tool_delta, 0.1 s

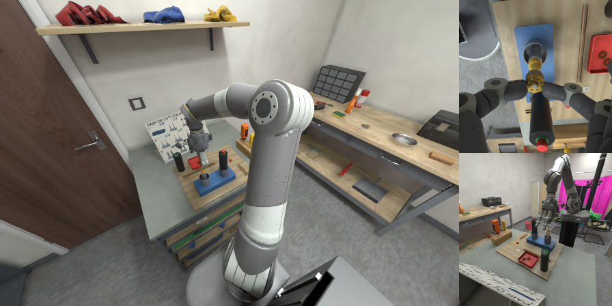R -143 568 558, 0 100 0, -41 0 91, 17, tips 0 -22 158, 30 101 173, 0 18 160, -30 110 169. Camera 1657, 0 68 74, 100 0 0

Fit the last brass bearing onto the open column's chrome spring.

R500500513500500500485t500504498i500500500m500495498r500501499
